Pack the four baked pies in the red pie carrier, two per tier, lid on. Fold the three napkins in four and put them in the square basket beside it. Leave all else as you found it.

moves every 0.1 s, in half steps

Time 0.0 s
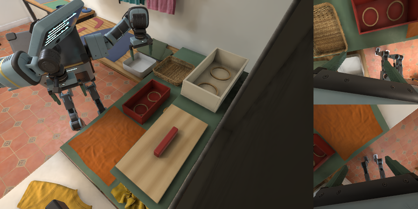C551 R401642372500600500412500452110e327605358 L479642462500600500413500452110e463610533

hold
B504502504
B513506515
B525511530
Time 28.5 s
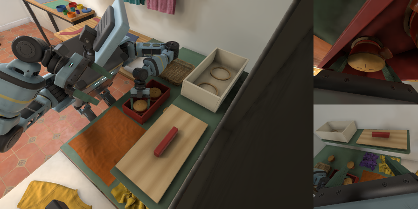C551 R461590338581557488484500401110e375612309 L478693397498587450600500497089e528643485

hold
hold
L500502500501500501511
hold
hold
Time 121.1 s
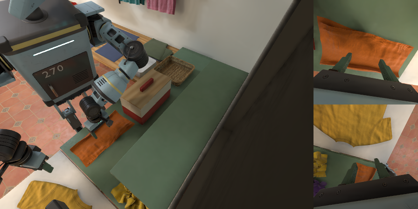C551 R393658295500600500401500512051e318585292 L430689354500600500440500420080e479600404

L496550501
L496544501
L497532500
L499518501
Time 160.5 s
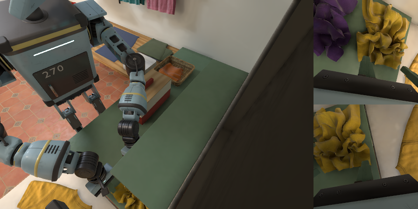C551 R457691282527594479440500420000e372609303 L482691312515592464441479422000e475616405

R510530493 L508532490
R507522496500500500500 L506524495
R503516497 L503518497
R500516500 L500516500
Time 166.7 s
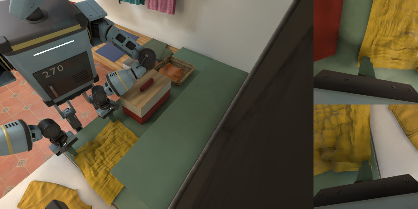C551 R397700326520597485440500420000e335608292 L439700379520597484440499420000e490621426

R485504514 L482506525
R482504516 L479506527
R479504516 L482506530
R479504516 L484506533
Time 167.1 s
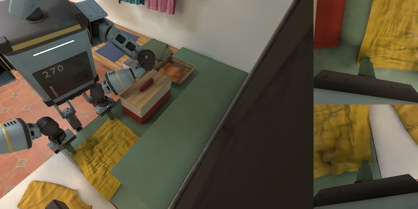C551 R394700329520597485440500420000e333609292 L435700384519597484440499420000e489623427

R481504518 L491506532
R481504518 L496506531
R481504518 L496506531
R482504516 L496506531
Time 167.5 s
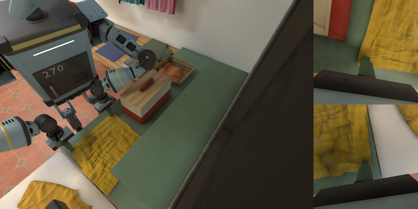C551 R390700333520597485440500420000e332611292 L433700390519597484440499420000e490624429

R479504516 L499506531
R481504515 L500506530e505498512
R484504515 L499506525
R488504511 L501506518
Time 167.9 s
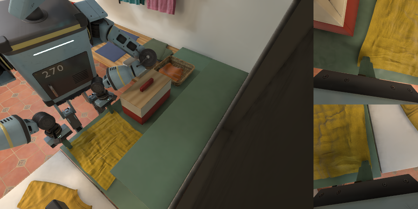C551 R387700336520597485440500420000e330612293 L433700395519597484440499420000e491624431

L500506511
R496504501
hold
hold
R497494500 L500496503
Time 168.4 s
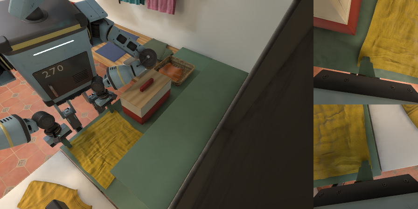C551 R386700337520597485440500420000e330612293 L433700396519597484440499420000e491624432

R497484500500502503510 L497486500501500501510
R504472499501506501507 L498472491501494501507
R509466495503512503507 L496466484503488503507
R512468492504522504500 L495468474503478506500
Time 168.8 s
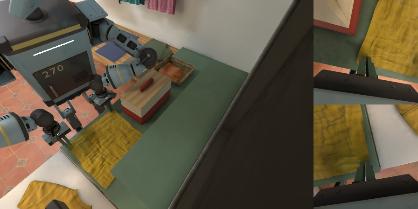C551 R387695336518597485436500423012e330609292 L432694395519597487443499418008e491622430

R516472491507530505509 L497472467504470507512
R519476488508532506500 L500476467505466509500
R522478488507534507507e523484498 L501478466502466509507
R523482487505534506500e524486500 L506482471502466509500
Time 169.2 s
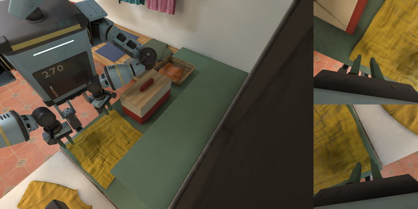C551 R390689334511598487422500438027e333606292 L432689389516598493462499407026e490621428

R525486488506534503506 L511486474501466507506
R525490488506534500500 L514490477500466506500
R525492486506534500506 L516492479500466506506
R525494486506534500500 L521494481498466504500
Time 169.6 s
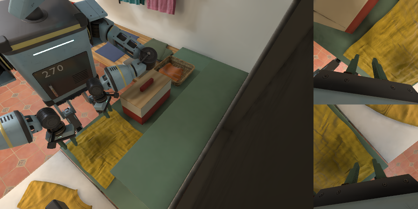C551 R396686331506599489407501464040e336606292 L435686382512599497491498400039e491621428

R526496487503534500506 L523496481498466504506
R527496488503534500500 L525498483498466504500
R529496487506534500506 L525498483498466504506
R529496487506534500500 L525496483498466504500
